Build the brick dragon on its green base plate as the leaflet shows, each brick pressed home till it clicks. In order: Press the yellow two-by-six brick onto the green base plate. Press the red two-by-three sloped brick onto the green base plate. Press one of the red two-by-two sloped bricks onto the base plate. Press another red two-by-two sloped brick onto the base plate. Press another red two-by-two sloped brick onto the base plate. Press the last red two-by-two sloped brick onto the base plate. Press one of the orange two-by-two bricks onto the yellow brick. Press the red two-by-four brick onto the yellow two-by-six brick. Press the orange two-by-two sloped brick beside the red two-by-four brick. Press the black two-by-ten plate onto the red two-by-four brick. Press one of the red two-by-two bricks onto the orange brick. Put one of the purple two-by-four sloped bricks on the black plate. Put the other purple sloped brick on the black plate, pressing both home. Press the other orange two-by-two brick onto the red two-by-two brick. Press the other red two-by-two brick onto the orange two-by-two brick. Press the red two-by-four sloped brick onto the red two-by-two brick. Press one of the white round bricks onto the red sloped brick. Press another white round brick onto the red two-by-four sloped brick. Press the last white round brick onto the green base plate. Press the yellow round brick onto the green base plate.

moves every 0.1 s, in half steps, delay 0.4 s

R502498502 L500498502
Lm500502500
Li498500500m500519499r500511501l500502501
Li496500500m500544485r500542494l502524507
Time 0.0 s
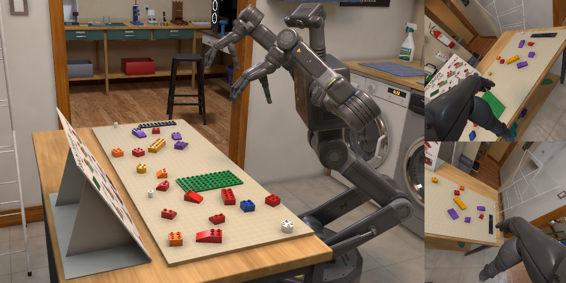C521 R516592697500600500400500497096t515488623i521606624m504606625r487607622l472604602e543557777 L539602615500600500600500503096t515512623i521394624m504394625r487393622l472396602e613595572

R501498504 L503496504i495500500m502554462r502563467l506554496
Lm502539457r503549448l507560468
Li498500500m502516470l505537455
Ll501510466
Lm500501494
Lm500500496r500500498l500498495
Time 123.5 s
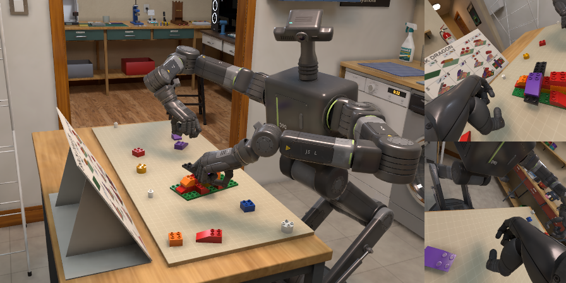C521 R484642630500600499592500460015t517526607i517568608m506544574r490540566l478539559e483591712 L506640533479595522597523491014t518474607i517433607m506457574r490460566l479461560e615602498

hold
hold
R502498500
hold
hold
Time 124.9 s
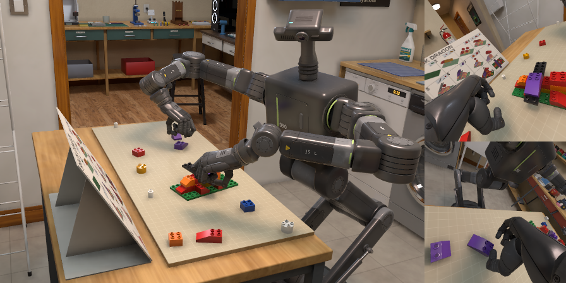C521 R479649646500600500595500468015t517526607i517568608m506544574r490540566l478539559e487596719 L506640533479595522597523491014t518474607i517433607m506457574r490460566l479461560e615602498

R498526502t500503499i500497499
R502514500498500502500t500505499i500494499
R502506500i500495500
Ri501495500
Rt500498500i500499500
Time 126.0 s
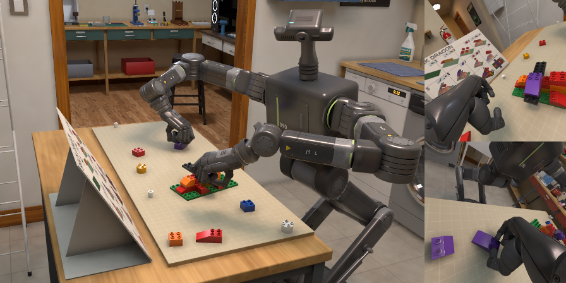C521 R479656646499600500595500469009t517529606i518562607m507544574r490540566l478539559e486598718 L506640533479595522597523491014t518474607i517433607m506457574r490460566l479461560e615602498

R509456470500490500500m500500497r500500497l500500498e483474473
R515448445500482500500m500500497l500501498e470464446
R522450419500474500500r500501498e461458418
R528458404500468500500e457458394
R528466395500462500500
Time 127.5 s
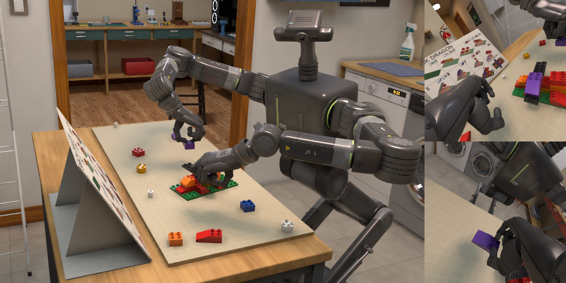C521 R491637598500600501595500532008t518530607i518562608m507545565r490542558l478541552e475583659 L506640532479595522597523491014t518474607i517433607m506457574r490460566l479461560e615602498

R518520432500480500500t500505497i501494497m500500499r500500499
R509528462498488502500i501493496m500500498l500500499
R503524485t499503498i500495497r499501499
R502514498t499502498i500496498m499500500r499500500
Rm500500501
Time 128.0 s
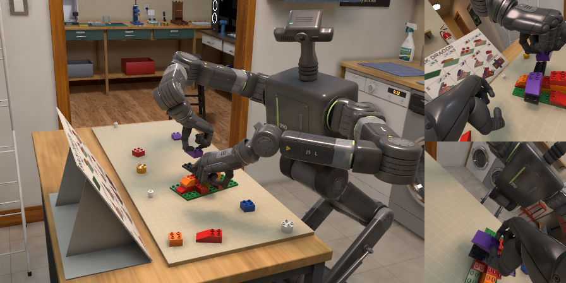C521 R497635574500600501582499557008t518530607i518562608m507545565r490543558l478541552e486585630 L506640532479595522597523491014t518474607i517433607m506457574r490460566l479461560e615602498

Rl501500501
Ri501495498m500500501r500500501
hold
hold
R499498504
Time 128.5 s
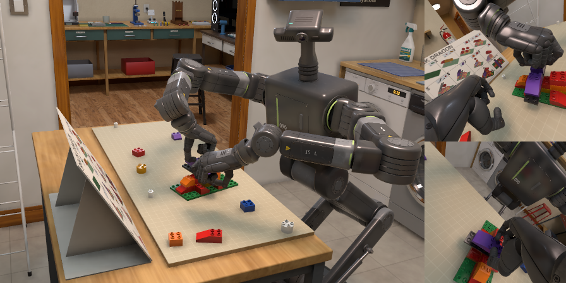C521 R498640570500600500580500560008t517530607i518562608m506545564r489542557l478541552e487587627 L506640532479595522597523491014t518474607i517433607m506457574r490460566l479461560e615602498

R499498506
R499498506
hold
hold
R500506500502498498500
R500514498501496496500
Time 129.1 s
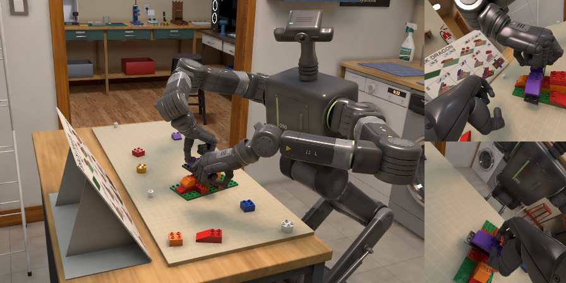C521 R498640570500600500580500560008t517530607i518562608m506545565r490542558l478541553e486586627 L506640532479595522597523491014t518474607i517433607m506457574r490460566l479461560e615602498

R500514498501496496500
R500508500
R502502500
R502500498i501495497
R504500499t500503498i501494497r500500499
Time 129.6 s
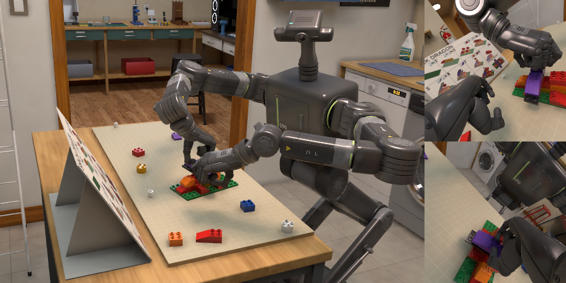C521 R498642569501600501579498561008t517530607i518562608m506545565r490542558l478541553e487588626 L506640532479595522597523491014t518474607i517433607m506457574r490460566l479461560e615602498

Rt500504498i501493496m500500499l500500499
R501500506t500502499i501495498
Ri501494497
R501502504t500503498
R501504504t500504498i502493496m500500499r500501499
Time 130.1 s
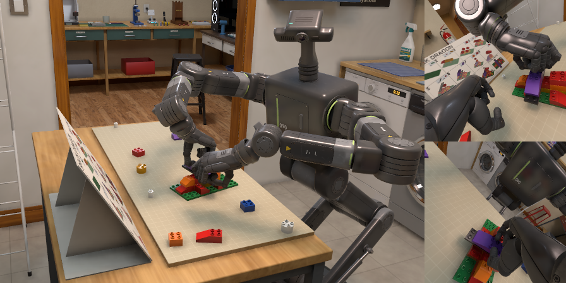C521 R498642569502600501579498562008t517531607i518562608m506545564r490542557l478541552e487589625 L506640532479595522597523491014t518474607i517433607m506457574r490460566l479461560e615602498

Rt500505498i502492496
R501504504t500506498
Rt499506497i501491495l500500499
Rr500500499
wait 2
Rt500503499i501495498
R501506504t500500501i500499500
R501504504t500499500i500501500
R501502504t500498500i500502500
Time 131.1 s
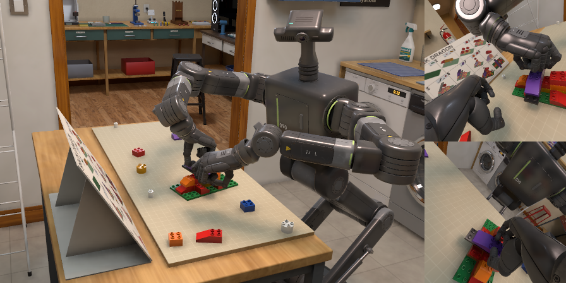C521 R498643569502600501579498562008t517530606i518562607m506545563r490543556l478541551e487589625 L506640532479595522597523491014t518474607i517433607m506457574r490460566l479461560e615602498

R501494504t500497500i500503500
R501486504t500499500i500501500
R501476504497496505500t500497500i499504500m500500502r500499502l500500501
R501470508494490509500t500498500m500499506r500499504l500499503 L501496506
R503474518487480517500m500500506l501498506 L503490516
R503484530480472522500m500500506r500498506l501499504 L504484534
R502494534478470522500m500500505r500500504 L506484568
R502500532481476518500m500499504r500501503l501500502 L509488598
R502508522488484510500r500500502l500500502 L511494610e462486505
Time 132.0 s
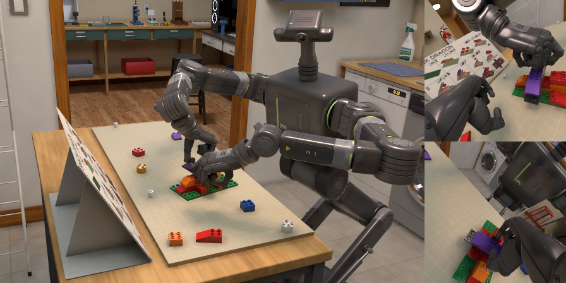C521 R498639569499600499577501564014t517527606i517567607m506544565r490542558l478541552e487586626 L506640532479595522597523491014t518474607i517433607m506457574r490460566l479461560e615602498

R500512514m500500502 L510498602e458488505
R501510506498498500500m500500501r500499501l500500502 L506508570e468496504
Rr500499501 L505516542
Rr500499501 L503512518
Rr500500501
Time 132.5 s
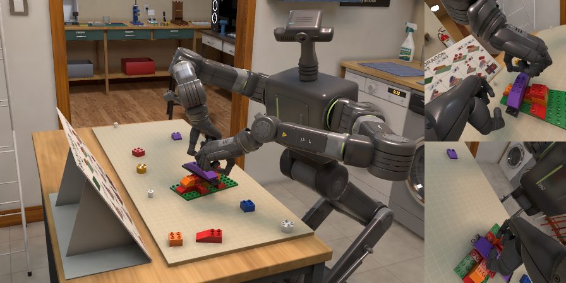C521 R498638575485597482560524577014t517526606i517568607m506543573r490541564l478540558e483579637 L508637552479595522597523491014t518474607i517433607m506457574r490460566l479461560e609599499

L501498504
hold
Rl501499500
R498506502 L500504502
R498520502 L500518502
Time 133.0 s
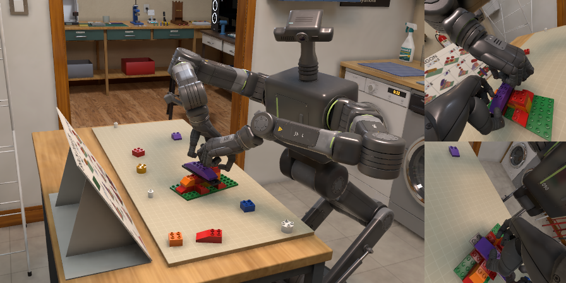C521 R498640575485597481559524577014t517526606i517568607m506543574r490540566l478540559e483580637 L509640559479595522597523491014t518474607i517433607m506457574r490460566l479461560e606600499

R498530502 L503528504502500500500
R500530502 L503532504
R500524502 L500530502500500500500
L500536502i500499501
R500518502 L501538504
Li499498504
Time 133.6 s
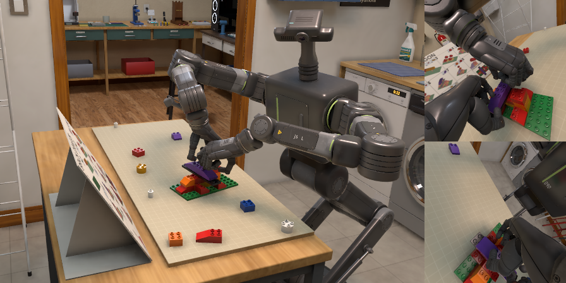C521 R498644575485597481560524577014t518527606i517568607m506543574r490540566l479539559e482582637 L509644559479595523597523491014t518474607i517433607m506457574r490460566l479461560e606603499

Rt498499503 Li499498506
L496530503
Rt497498504 L496530501i499498507
L500530500i499497507
R498520498t497498505 L504524499i498496508
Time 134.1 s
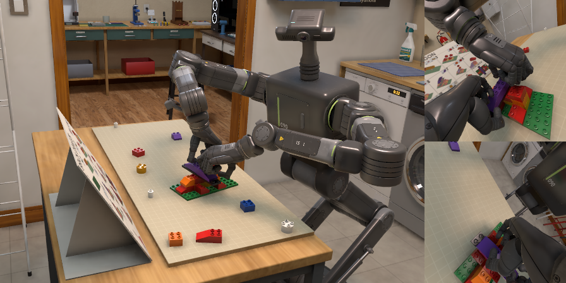C521 R498645575484597480560525576013t518527604i517568607m506543574r490540566l479539559e482583637 L509645559476594523596527491014t518474607i518433604m506457574r490460566l479461560e607605499

R500530498t497497505 L502514502i498495508
R500536498 L498510502
R499532496t497497506 L496512503
R501530496t496496507 Li498494506
R506530497e503508491
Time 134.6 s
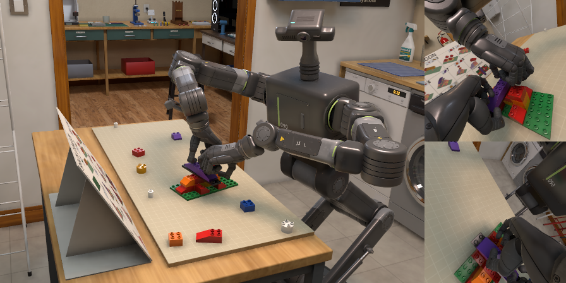C521 R498645576484597480560525576013t518527604i517568607m506543574r490540566l479539559e482583638 L509645559476594523596527491014t518474607i518433606m506457574r490460566l479461560e607604499

R504530499t495495508 Li498493505
R502530500
R500522500t494495508 L498514502i498492505
R502508498 L496510503i498492504
R503500495t494495507 L496506503i498491504
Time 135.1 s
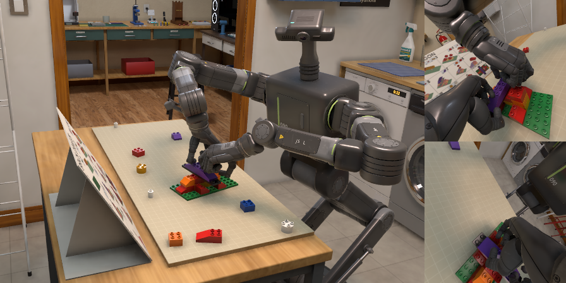C521 R498646576484596479560527576013t519528603i517568607m506543574r490540566l479539559e482582638 L509644559477595523596525491013t518474607i517435608m506457574r490460566l479461560e607604499

R503498493t494494507 L496502503
R503498495 L498500502
Rt495493505 L498500502i498492503
hold
R502506498500500500500t497494502
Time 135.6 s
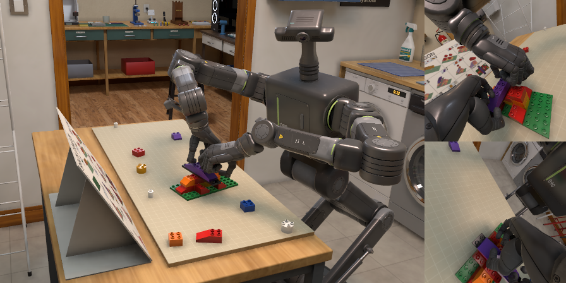C521 R498645576484597480560525576012t518528606i517568607m506543574r490540566l479539559e482582638 L509644559478595523597524491013t518474607i517435608m506457574r490460566l479461560e607604499

Li499494501
Rt497494501
Rt498494501 Li499494501
R502496498 L498494502i499495501
R500486500t498495500 L498484500e500484500
R495472507502494500500 L495470493
R485462519502488500500t501502498 L493460481498498498500i501503499
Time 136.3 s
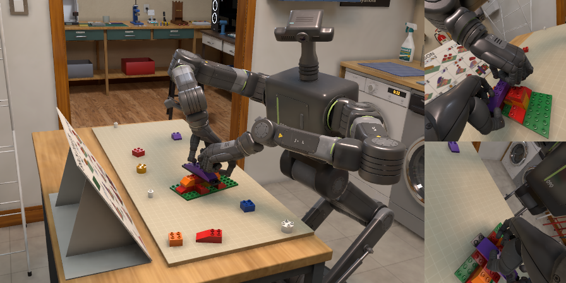C521 R498644576485597481560525576014t516526608i517568607m506543574r490540566l479539559e482581638 L509644559479595523597524491015t518474607i517431609m506457574r490460566l479461560e606603499

R463464541504474497500t503504498 L482464446495494495500i501505498
R439476559506462497500t503504498e489482543 L470478410492488491500i501505498e504490499
R425492570508452497500t502503499e496466545 L462496387490486490500e494488503
R427504568509446496500e501464540 L459508385488484488500e488490502
R432508565509444496500e502468536 L462514387488482488500e478492504
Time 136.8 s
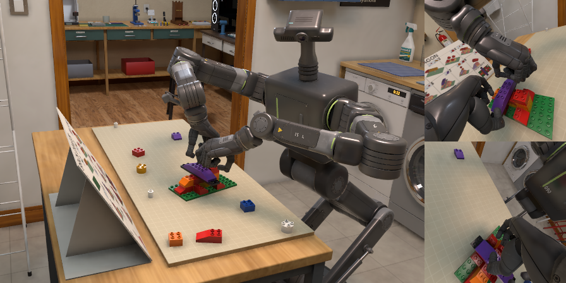C521 R495638578487597481553523581017t515523607i517568607m506543574r490540566l479539559e482579640 L507638554480596521597522492016t518474607i517430609m506457574r490460566l479461560e607599499

R436512564510442498500e498482535 L462518387487482486500e470496505
R438510562510440500500e495488540 L462516387487482486500
R438510562510440500500 L460516387487482486500
R437512560511440502500 L462518387490482488500
R437512560511440502500 L462520391490484488500
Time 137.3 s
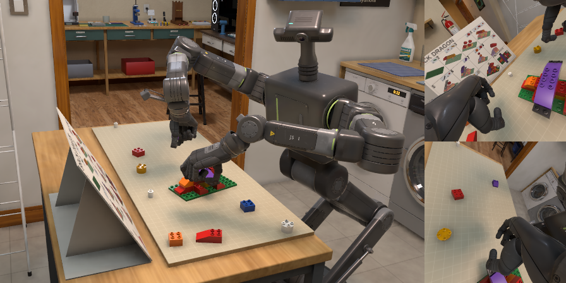C521 R477638595498599484513516598014t517526606i517568607m506543574r490540566l479539559e481571651 L498640525488599511599511504015t518474607i517432608m506457574r490460566l479461560e604597499

R437512560511442504500 L467522406492488491500
R436510562509442505500 L474524423495492493500
R434512564507444505500 L483524450
R437516566507450505500 L492520475498498498500
R442520561505460505500 L499512492
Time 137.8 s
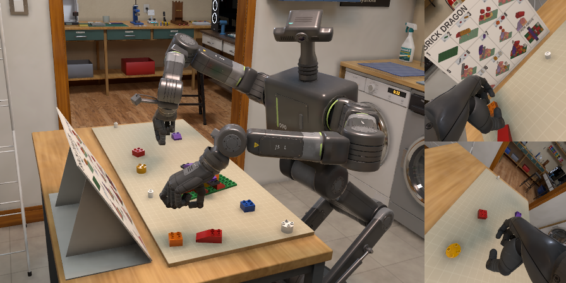C521 R463641608503600492467508594014t517526606i517568607m506543574r490540566l479539559e479572661 L490644500498600502599502516015t518474607i517432608m506457574r490460566l479461560e595597501

R452522551505468505500
R467522534503480504500
R483520517500490502500
R493514507
hold
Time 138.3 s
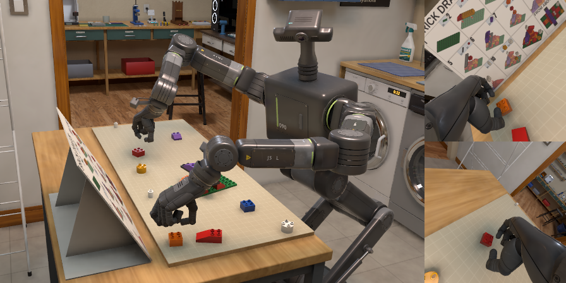C521 R448645623501600499431502573014t517526606i517568607m506543574r490540566l479539559e477574679 L487649490501600501598499519015t518474607i517432608m506457574r490460566l479461560e588600503

hold
hold
hold
hold
R504498499
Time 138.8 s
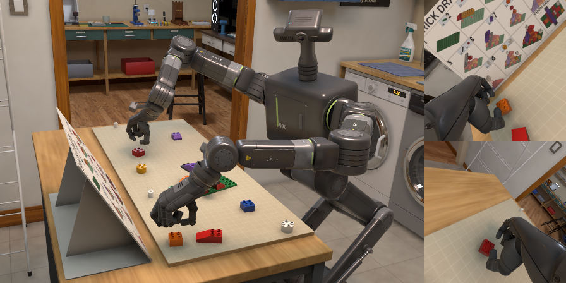C521 R444649627500600499427500568014t517526606i517568607m506543574r490540566l479539559e477577684 L487649490500600501598500519015t518474607i517432608m506457574r490460566l479461560e588600503

hold
R502498500
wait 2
R502498500
L502508502
L506526499498500502500e502506498
L508536499
L506532499
L502520502t500497500i501505500
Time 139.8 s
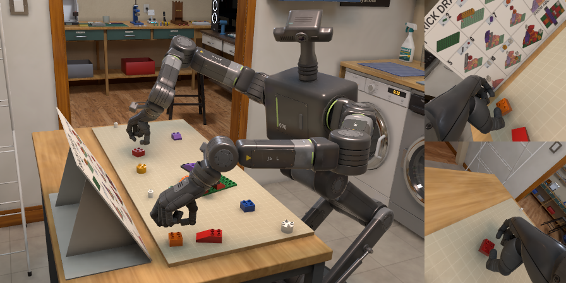C521 R444649627500600499427500568014t517526606i517568607m506543574r490540566l479539559e477577683 L487649490500600501598500519015t518474607i517432608m506457574r490460566l479461560e588601503

L502510502
Lt500497500i501505500
L502500502t500497500i500505500
Li500505500
Lt500501500i500501500
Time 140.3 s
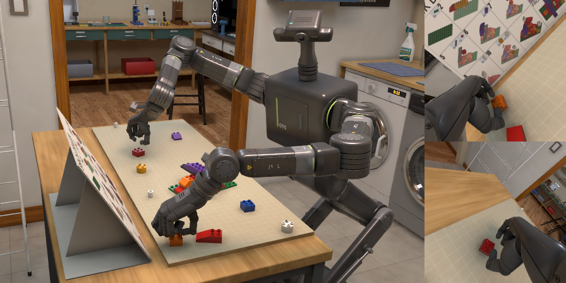C521 R444649626500600500427500568014t517526606i517568607m506543574r490540566l479539559e477577683 L487656490499600500598501519013t518473607i518433608m506457574r490460566l479461560e589603503

L502498500t500498498i500503498m500500499r500500499l500500499
L502496500t500495497i501505497m500500497r500500497l500500497
L503488504500498500500t500493497i501507497l501500497
L503474506m500500497r500500497
L508458525500496500500t501492496i502509496m500500497r500500497l501499497
L515444550500494500500i502510496m500500497
